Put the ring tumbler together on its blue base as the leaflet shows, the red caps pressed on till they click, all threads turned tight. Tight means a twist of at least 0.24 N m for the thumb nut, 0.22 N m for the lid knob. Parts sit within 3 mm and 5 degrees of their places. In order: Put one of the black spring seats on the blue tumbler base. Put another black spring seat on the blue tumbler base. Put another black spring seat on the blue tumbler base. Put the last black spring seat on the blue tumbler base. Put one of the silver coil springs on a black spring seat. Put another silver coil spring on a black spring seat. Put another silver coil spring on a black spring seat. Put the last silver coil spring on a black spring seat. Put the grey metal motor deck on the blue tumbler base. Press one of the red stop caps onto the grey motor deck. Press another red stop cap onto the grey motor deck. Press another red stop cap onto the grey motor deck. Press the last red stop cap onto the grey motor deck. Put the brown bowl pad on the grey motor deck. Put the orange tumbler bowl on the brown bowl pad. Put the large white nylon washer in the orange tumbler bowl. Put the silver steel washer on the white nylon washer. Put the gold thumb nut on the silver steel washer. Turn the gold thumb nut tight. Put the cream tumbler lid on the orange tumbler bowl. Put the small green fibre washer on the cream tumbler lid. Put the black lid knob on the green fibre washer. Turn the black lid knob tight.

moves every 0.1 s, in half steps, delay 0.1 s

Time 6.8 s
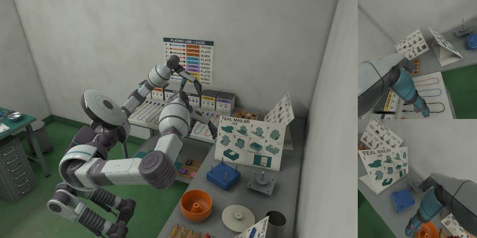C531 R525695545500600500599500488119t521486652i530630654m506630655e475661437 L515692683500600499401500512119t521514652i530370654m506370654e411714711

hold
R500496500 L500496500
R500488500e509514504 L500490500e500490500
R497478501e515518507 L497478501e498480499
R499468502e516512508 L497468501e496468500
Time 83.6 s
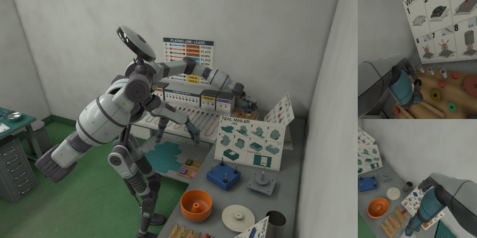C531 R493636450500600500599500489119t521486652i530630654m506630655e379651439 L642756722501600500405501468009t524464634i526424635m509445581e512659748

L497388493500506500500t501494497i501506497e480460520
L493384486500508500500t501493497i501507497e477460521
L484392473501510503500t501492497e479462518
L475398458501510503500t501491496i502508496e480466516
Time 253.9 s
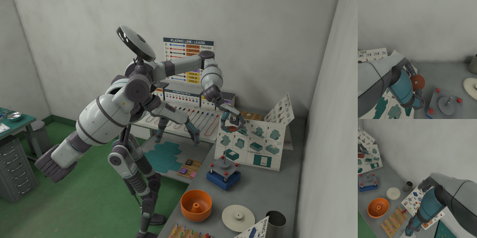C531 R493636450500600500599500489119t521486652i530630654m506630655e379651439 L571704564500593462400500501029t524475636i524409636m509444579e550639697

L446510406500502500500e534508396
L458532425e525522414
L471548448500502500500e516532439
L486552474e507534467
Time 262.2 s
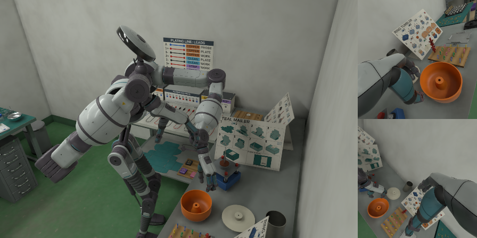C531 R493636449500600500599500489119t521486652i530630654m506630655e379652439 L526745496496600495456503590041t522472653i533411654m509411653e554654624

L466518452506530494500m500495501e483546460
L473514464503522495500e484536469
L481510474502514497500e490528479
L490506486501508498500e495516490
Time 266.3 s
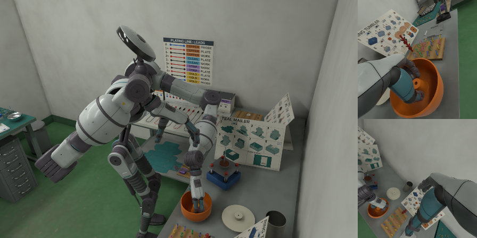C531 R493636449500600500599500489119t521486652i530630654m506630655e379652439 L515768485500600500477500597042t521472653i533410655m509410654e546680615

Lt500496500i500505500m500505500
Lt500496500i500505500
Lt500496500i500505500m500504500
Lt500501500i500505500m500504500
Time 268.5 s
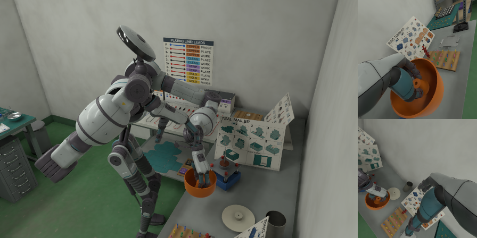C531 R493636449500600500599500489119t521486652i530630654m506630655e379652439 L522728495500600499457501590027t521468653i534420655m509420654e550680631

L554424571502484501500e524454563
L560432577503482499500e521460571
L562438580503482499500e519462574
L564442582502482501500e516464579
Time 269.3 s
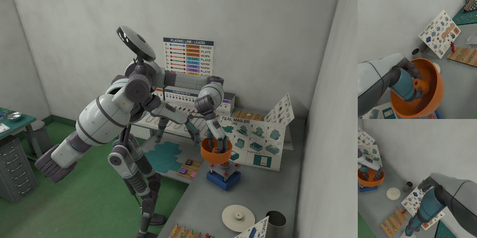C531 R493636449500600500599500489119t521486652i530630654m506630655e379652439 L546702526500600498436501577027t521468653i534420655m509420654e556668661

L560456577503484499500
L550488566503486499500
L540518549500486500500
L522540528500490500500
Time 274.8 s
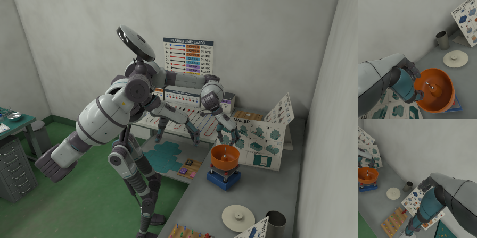C531 R493636449500600500599500489119t521486652i530630654m506630655e379651439 L562709549502600501416501554042t521473653i533411655m509410655e553674677

hold
Lt500501500i500498500m500501499
Lt500510502i498488502m499512493
Lt499524502i495477502m498530472
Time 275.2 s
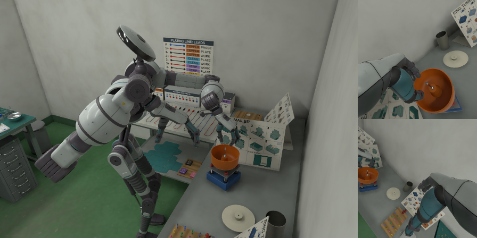C531 R493636449500600500599500489119t521486652i530630654m506630655e379651439 L562709549502600501416501554044t521475654i533408655m509413653e553674677

Lt500533500i493470500m499531455
Lt501529497i491475497m499520454
Lt501519496i497482496m500507471
Li495491497m501501485
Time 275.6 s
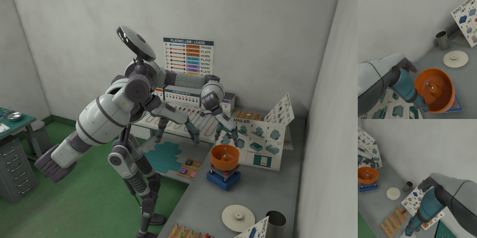C531 R493636449500600500599500489119t521486652i530630654m506630655e379651439 L562709549502600501416501554079t522510653i524375654m508445602e553674677

Lm501501491
hold
Li499500500
L502490501500498500500t500491502i500503501
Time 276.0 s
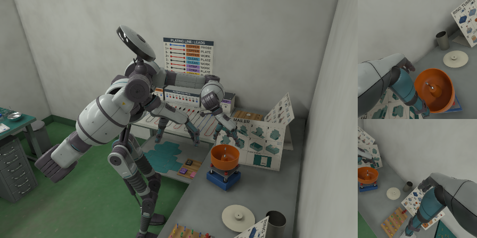C531 R493636449500600500599500489119t521486652i530630654m506630655e379651439 L562709549502600501416501554085t522514652i521371653m509446593e553674677

L501470503500494500500t500488502i500506502
L503446507500490500500t500486501i500509502
L505428515500488500500t500488500i500511501
L514424533500484500500t500490500i500511500e507456514
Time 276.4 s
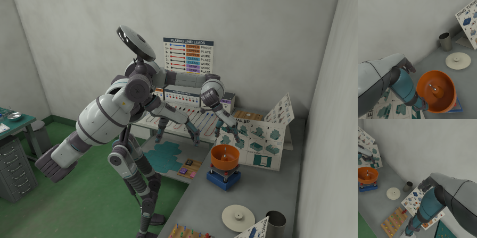C531 R493636449500600500599500489119t521486652i530630654m506630655e379651439 L563700550502600501412501548065t522499653i522381655m509446593e554670676

L526430559500480500500t500490500i500510500e501456539
L537452583500480500500t500491498i500509500e492468564
L542478598500480500500t500490492i500510497e482488579
L545504605500480500500t501489484i500510493e474502588
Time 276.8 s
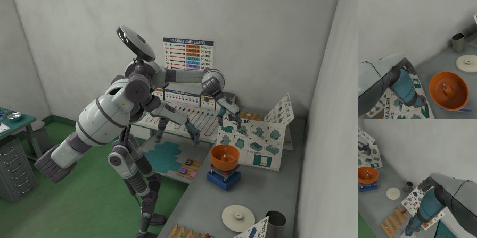C531 R493636449500600500599500489119t521486652i530630654m506630655e379652439 L570690565502600501407502536046t522486651i522394655m509446593e552663687

L545516605500478500500t502490482i501509488e469508589
L545522605502478501500t501495489i502509484e464510586
L544526602502478501500t501496494i503509487e461510582
L544526602500480500500t501495497i500500502e460508581
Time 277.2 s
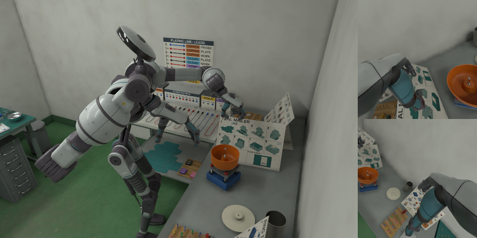C531 R493636450500600500599500489119t521486652i530630654m506630655e379652439 L578693584502600501403501523030t524477635i524406640m509446593e547665701

L544528602500480500500t501488496i500505504m500500497e456508579
L545526605500478500500t500499499i501501497m500500501e455506573
L545522605500478500500t500502501i501501493m500500501e455502571
L543528604502478501500i501498495e455504566
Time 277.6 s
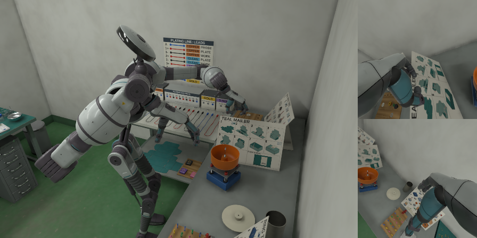C531 R493636450500600500599500489119t521486652i530630654m506630655e379652439 L588699608501600500400501506023t524471632i525410636m509446593e536667721

L544524602501480498500t500499500i500501498e454502561
L545522600501480498500t500501500i500502500e453500558
L544528602500480500500e453500555
L546526603500478500500e456500550
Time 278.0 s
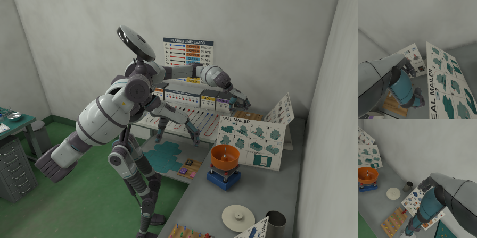C531 R493636449500600500599500489119t521486652i530630654m506630655e379652439 L597704629501600501400501492024t524473633i525410635m509446593e526667733

L545524605500478500500e456498546
L543526604500478500500e459500542
L544524602501480498500e461496539
L544526602501480498500e464498534
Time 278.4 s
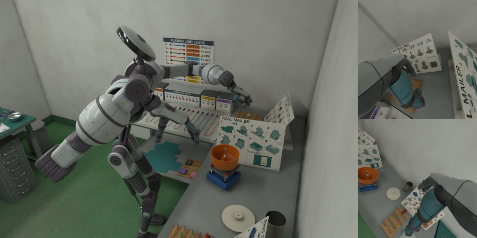C531 R493636450500600500599500489119t521486652i530630654m506630655e379652439 L606709651500600501403501477025t524474633i525411635m509446593e518667742

L546526603500478500500e466498531
L545526605500478500500e469498525
L543526604500478500500e472498522
L544524602501480498500e475498520
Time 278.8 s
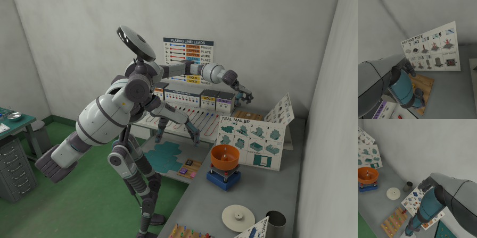C531 R493636449500600500599500489119t521486652i530630654m506630655e379652439 L615715672500600500407500462025t524474633i525411635m509446593e511666748

L544526602501480498500e480500516
L544528602501480498500e482502513
L546524603499478497500e487502509
L545524605501478498500e491500506
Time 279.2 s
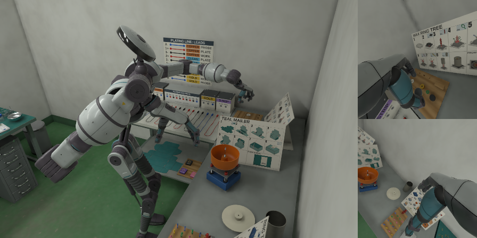C531 R493636449500600500599500489119t521486652i530630654m506630655e379652439 L624720693500600500414500449025t524474633i525411635m509446593e508666750

L543528604500478500500
L545526600501480498500
L545530600501480498500
L543542596501480498500
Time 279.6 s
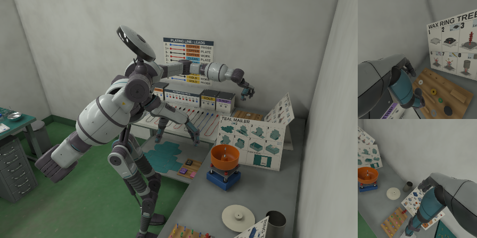C531 R493636449500600500599500489119t521486652i530630654m506630655e379652439 L632726714500600500422500437025t524474633i525411635m509446593e508667750

L540554593501478498500e513512487
L537568583501478498500
L535578572501478498500
L527592558501480498500
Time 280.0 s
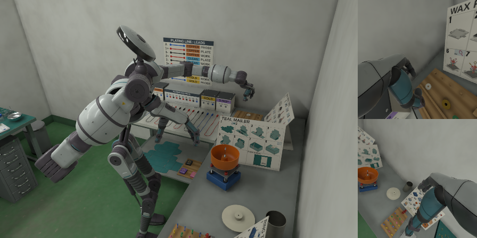C531 R493636450500600500599500489119t521486652i530630654m506630655e379652439 L640739732499600499433499426025t524474633i525411635m509446593e511671746

L521600545501480498500
L514598530501482498500e523536467
L509590515501484498500
L506572509502486497500
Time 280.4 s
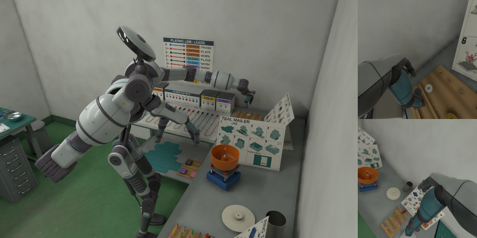C531 R493636450500600500599500489119t521486652i530630654m506630655e379652439 L643758740499600499443499418025t524474633i525411635m509446593e516679740

L503558502501488498500
L501536498
L501516498
hold
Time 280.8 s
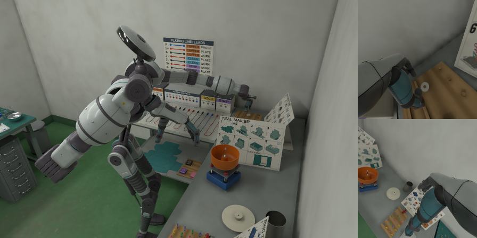C531 R493636449500600500599500489119t521486652i530630654m506630655e379652439 L643766740500600499448499415025t524474633i525411635m509446593e518683736

hold
L499500497
hold
hold
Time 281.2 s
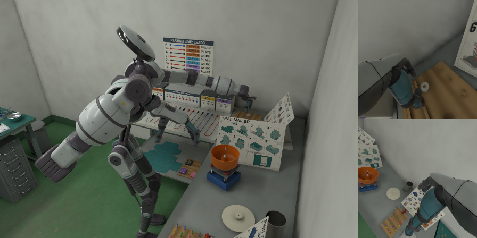C531 R493636449500600500599500489119t521486652i530630654m506630655e379652439 L643766740500600499447500415025t524474633i525411635m509446593e518683736

hold
L505516496
L510530492502498501500
L511542490
L508540495
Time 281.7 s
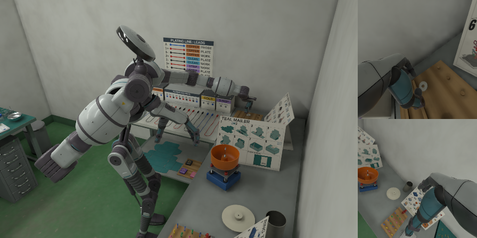C531 R493636450500600500599500489119t521486652i530630654m506630655e379651439 L644769739500600500448499415025t524474633i525411635m509446593e519685734

L504536498
L500528500e504506493
L500518500e502502497
L500512500e500502496
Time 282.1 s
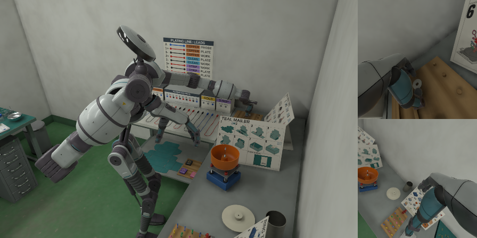C531 R493636449500600500599500489119t521486652i530630654m506630655e379652439 L645777739499600500448500414025t524474633i525411635m509446593e521688730

hold
hold
L498506499500500500500i500499500
hold
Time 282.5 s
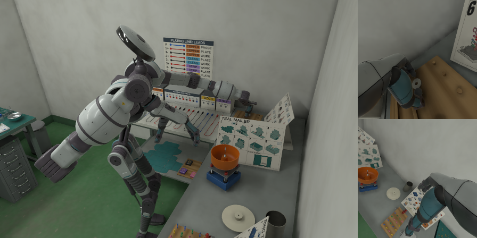C531 R493636449500600500599500489119t521486652i530630654m506630655e379651439 L645778739500600500448500414025t524474633i525411635m509446593e521688730

hold
Lt500498500i500501501
Lt499495500i500504501
hold
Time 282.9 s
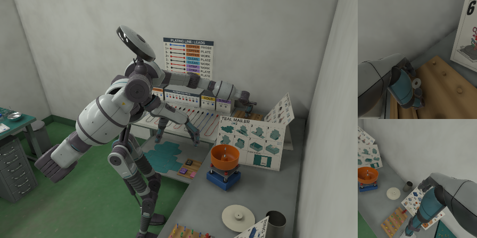C531 R493636449500600500599500489119t521486652i530630654m506630655e379652439 L645778739500600501448501414023t524472633i525411634m509446593e521688730

Lt500496500i501504501
Li500504501
Li500504501
Lt500498500i500504501
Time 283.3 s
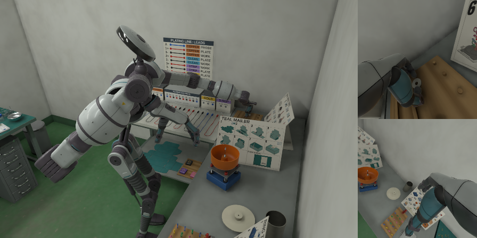C531 R493636449500600500599500489119t521486652i530630654m506630655e379652439 L645778739500600501448501414017t524468633i525416635m509446593e521688730

Lt500498500i501505500
Lt500497500
Lt500501500i500500501
L501504498t500498499i500503499m500500499
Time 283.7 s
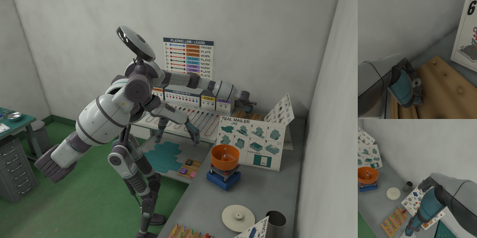C531 R493636449500600500599500489119t521486652i530630654m506630655e379652439 L645778739500600500448501414014t524467633i526419635m509446593e521688730

L501498498m500500497
L501492498t500497499
L500484500i500504499m500500497
L500478500t501496499i501504499
L500468500t501495498i501505498m500500498
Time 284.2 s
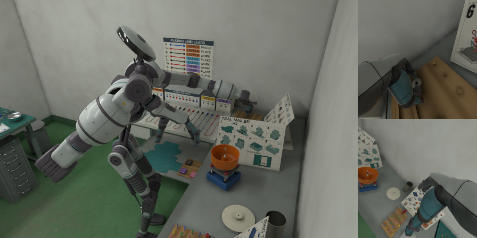C531 R493636449500600500599500489119t521486652i530630654m506630655e379652439 L645775738500600500448500414014t524467633i526419635m509446589e521687731

L500458500i501506498m500500498
L499438502t500494498m500500496
L497422501t500493498i501507498m500500496
L500402500m500500496e493456526
